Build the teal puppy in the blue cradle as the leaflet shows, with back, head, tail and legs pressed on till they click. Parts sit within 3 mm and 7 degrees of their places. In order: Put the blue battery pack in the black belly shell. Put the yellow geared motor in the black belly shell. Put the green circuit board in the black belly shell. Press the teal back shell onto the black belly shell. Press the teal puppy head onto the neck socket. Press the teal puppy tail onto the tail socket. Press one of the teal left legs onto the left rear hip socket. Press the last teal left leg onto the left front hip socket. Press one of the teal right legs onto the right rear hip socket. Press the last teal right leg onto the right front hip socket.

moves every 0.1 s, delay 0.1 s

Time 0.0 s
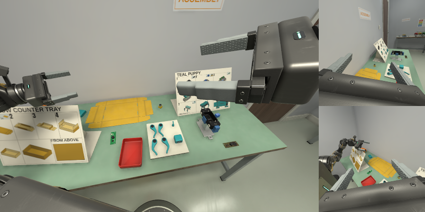C544 R514524298421531552548480585110e630511267 L414562349583507556551533421110e353601264

hold
L507494502498499502500
L518484505494498505500
L532479508491497508500
L542481511488495510500
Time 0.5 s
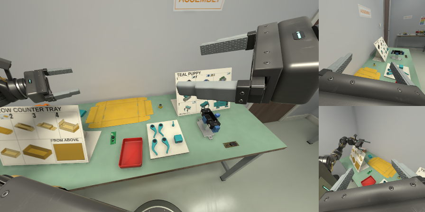C544 R514524298421531552548480585110e630511268 L419558350581514557551531420110e352596267

L548492512486494512500
L549506512485494512500
L547522511485494512500
L542534510486495511500
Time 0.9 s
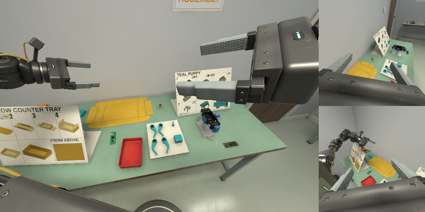C544 R514524298421531552548480585110e630511268 L440558355571541558553523418110e346554279

L540541510487495510500e524419532
L539545509488495510500e534430541
L539545509488496510500
L538545509488496510500
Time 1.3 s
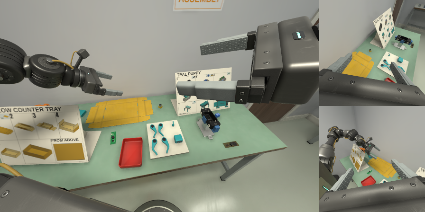C544 R514524298421531552548480585110e630511268 L454573358561558554555518419110e355530289

L535540508489496508500
L529533506491497507500
L518522503494498505500
L507510501
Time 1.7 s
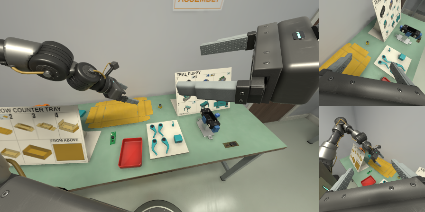C544 R514524298421531552548480585110e629511267 L468589361550573547558512419110e379511310

hold
hold
hold
B501500499
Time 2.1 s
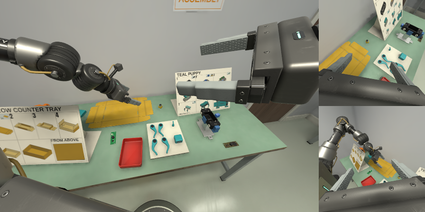C544 R514524298421531552548480585110e630511268 L469590361550573547558512419110e381511311

B507500490
B517500475
L502501502 B528499459
R504501505 B538498446
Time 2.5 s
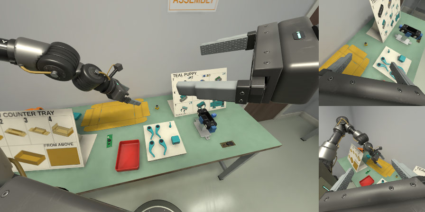C544 R514524299421531552548479585110e629511269 L469589361550573547558512419110e379511309

L504502504 B545497436
R504501502 B549497431
L502499500 B550497429
L501499499 B547497433
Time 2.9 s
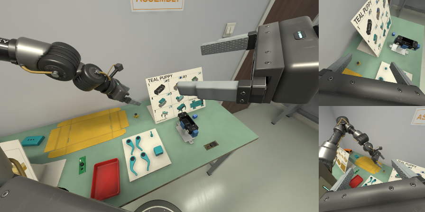C544 R514524298421531552548480585110e628511268 L469590361550573547558512419110e378511305

R500499498 B543497438
B535498451
B526499465
L498498497 B515499481
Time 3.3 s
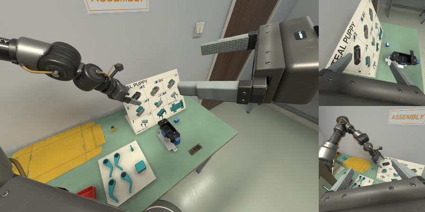C544 R514524298420531552548480585110e628511267 L469590361550573546558512419110e379511307

R496499496 L496498496
hold
R497499497
hold
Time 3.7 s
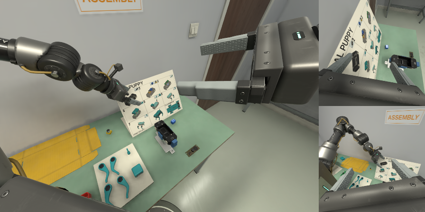C544 R514524298421531552548480585110e630512268 L469590361550573547558512419110e381511311

hold
hold
hold
hold
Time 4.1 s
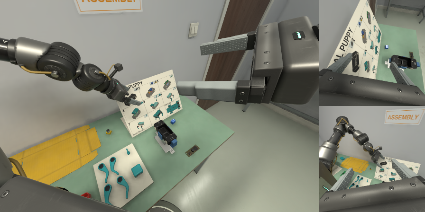C544 R514524298421531552548480585110e629511267 L468590361550573547558512419110e380511311

hold
hold
L490499498498495501500
L479497495495490502496
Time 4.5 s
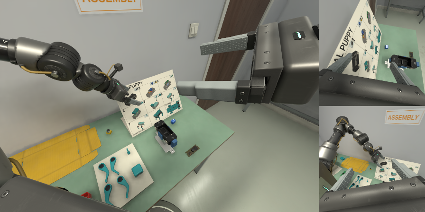C544 R514524298421531552548480585110e630511267 L468590361550573547558512420110e380511311

L469494493493486503500
L464493492492484504497
L459494492491482504500
L456494492491482504497
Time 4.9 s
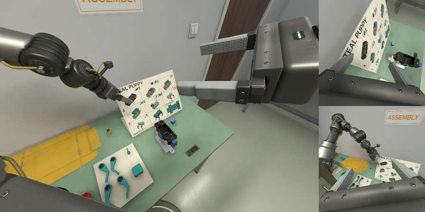C544 R514524298421531552548480585110e630511268 L453587358535581548575507434103e377505303

L451493492492482503500
L447492491493481502497
L444493491493481500500
L443494491494481498500e469519469
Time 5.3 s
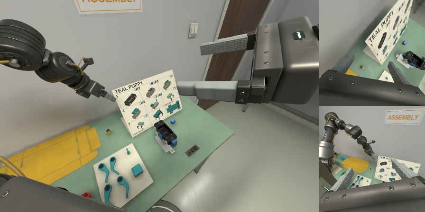C544 R514524298421531552548480585110e630511268 L432584355521586547589503455097e368505291

L443496492494481496500
L444497492495481494495
L449500492495483492500
L455502492495484490500
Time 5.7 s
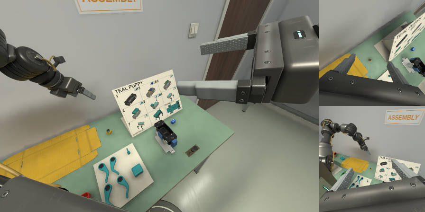C544 R514524298421531552548480585110e630511267 L412583353516588545597494476092e358515281

L465505493495486489500e478542481
L474507494496488488496e483537482
L483509495497490486500e488528480
L490509495497491484500e491518477
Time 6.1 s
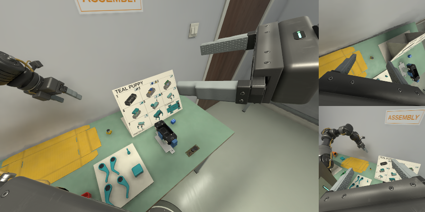C544 R514524298421531552548480585110e630511267 L399585350523587543597476496088e348532273

L498510495497492483500e494507476
L506511495497494482495
L516512496497496481500
L526511498497498481497
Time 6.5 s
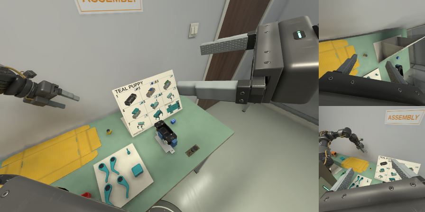C544 R514524298421531552548480585110e630511268 L399589348540581542588453507083e345537264

L538510499497501481500
L548509500497503481500
L555508501497505482500
L559506502498506484496
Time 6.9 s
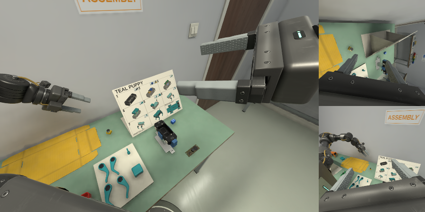C544 R514524298421531552548480585110e630511268 L415593348561570538573432509080e344542264

L560504503498508487500
L559503503499509491500
L559501504500510493500
L559500505501511495496
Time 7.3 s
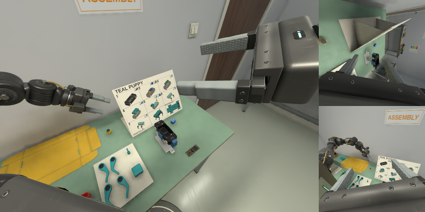C544 R514524298421531552548480585110e630511267 L439595348575560528561421503076e346554278

L558500506501512497500
L558500506501512498500e534532556
L558499506502513500500
L557500507503513502495
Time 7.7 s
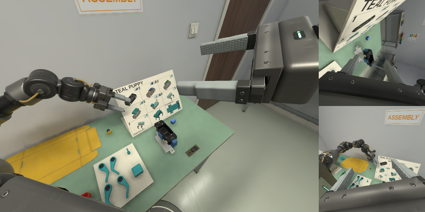C544 R514524298421531552548480585110e630511267 L463596350582556516557418492072e357570300

L557501508503514504500
L556502508503514505500
L555503509505515507500
L553506510506515510496
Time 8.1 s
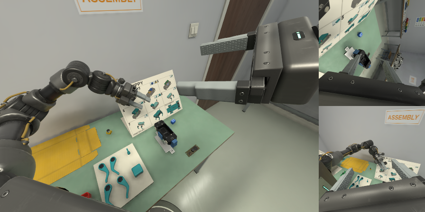C544 R514524298421531552548480585110e630511267 L489596354579561500559423474067e384576326

L548509510506515512500e558475538
L544512510506514513500e556467532
L537515511506512514500e554468525
L533518511506512514495e554466521
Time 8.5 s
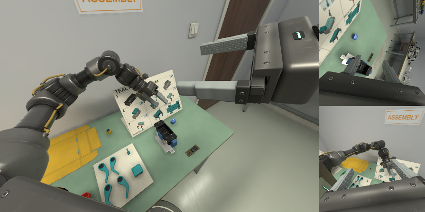C544 R514524298421531552548480585110e629511267 L505600357569572491563435458063e402568337

L528522512507511515500e552466516
L524525513507509516497e553466510
L520528512507508517500
L517530512507508517497e558477502
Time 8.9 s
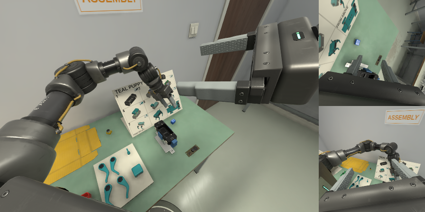C544 R514524298421531552548480585110e630511267 L517610362550586489568454443055e425555344

L514533511506507518500e558484499
L510536512506505518496e561491495
L507537511506504519500e559496492
L504537510505503519500e562496487
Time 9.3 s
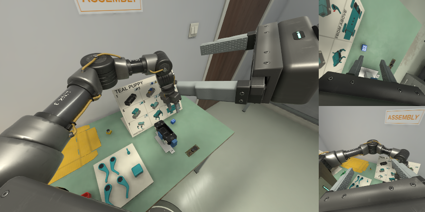C544 R514524298421531552548480585110e629511267 L523626368523597494570479432048e455548342

L502535509505502518500
L501533508505501516500
L501526504503500511500
L500516502502500505503
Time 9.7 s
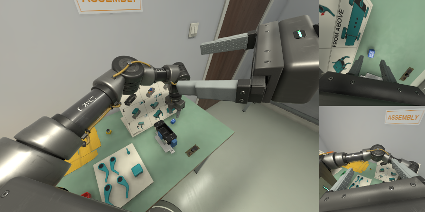C544 R514524298421531552548480585110e629511267 L523637371502600499571498430048e472549337

L499508500
hold
hold
L500501499500500500495
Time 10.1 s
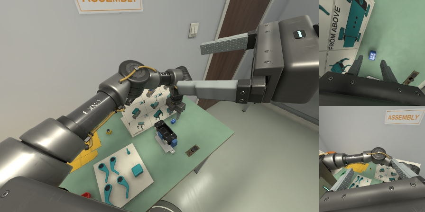C544 R514524298421531552548480585110e630511267 L524640371500600500571500430051e477552335

hold
hold
hold
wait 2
L500508499500500500494
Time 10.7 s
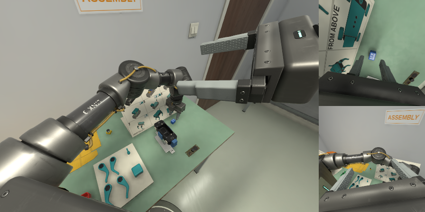C544 R514524298421531552548480585110e630511267 L523640371500600500571500430046e477552336

L500516499500500500490
L500521498
L500521499
L500518499
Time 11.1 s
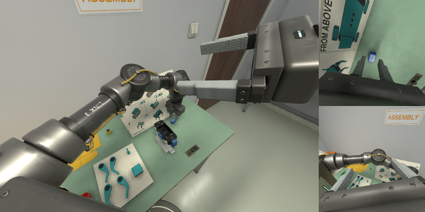C544 R514524298421531552548480585110e630511267 L523647370500600500571500430036e477557335

L500513499
L500507500
hold
hold
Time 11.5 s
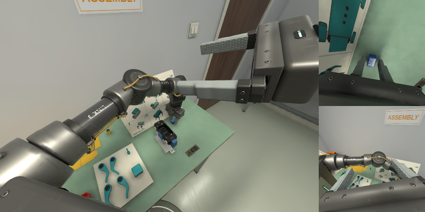C544 R514524298421531552548480585110e629511267 L523651370500600500571500430036e478560335

L499499500500500500475
hold
hold
hold
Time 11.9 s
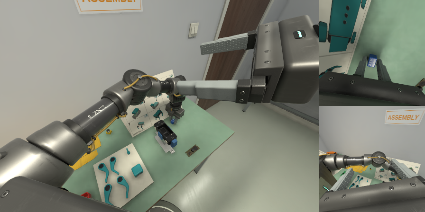C544 R514524298421531552548480585110e630511267 L523651370500600500571500430022e478560335

hold
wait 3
L500487499500499500500
L498472497500497500500
L495457492500490500500e482466507
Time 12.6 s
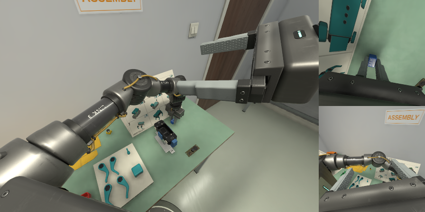C544 R514524298421531552548480585110e630511267 L523650370500600500572500430021e477559335

L492452486499484500500e479460506
L491449484499481500500e479455503
L491452484499480500500e481454499
L490458483499480500500e483458497
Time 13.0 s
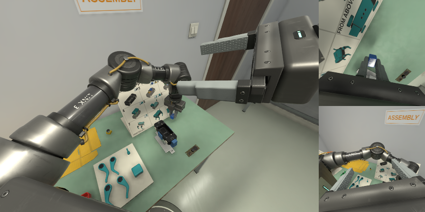C544 R514524298421531552548480585110e630511267 L521632366500600500583500445021e469544338

L490465483499479500500e484467497
L490474484500479500500e486474497
L490483484500480501500e488480497
L490491483499480500500e488489500
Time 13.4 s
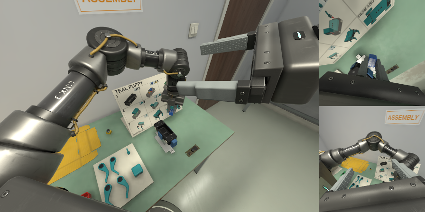C544 R514524298421531552548480585110e630511267 L516616359500600501597500474021e461527336

L491496483499480500500e486496502
L491499484500480500500e487497502
L491500484500480500500e490493500
L491500484500480500500e490494500
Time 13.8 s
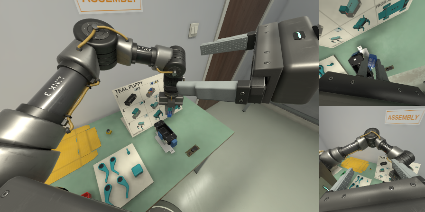C544 R514524298421531552548480585110e630511267 L513614353500600500600500499021e457526337

L491500484500481500500e489498501
L491500484499480500500
L491500484499480500500
L491500484500480500500e492494499
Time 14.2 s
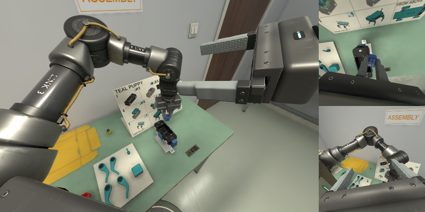C544 R514524298421531552548480585110e630511268 L509614346500600500596500527021e452524338

L490501484500481500500e493491498
L491505485500482500500e494497500
L493510487499485500500
L496511493499491500500
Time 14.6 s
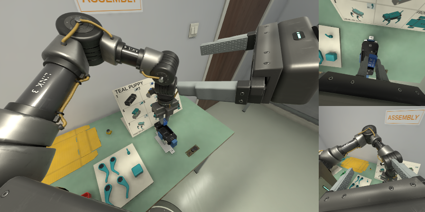C544 R514524298421531552548480585110e630511268 L506615340500600500586500552021e449523338

L498508498
L500504500
hold
hold
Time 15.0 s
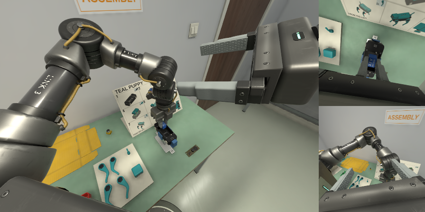C544 R514524298421531552548480585110e630511267 L504619338500600499581501558021e448526338

L500500500
L500501500
hold
hold
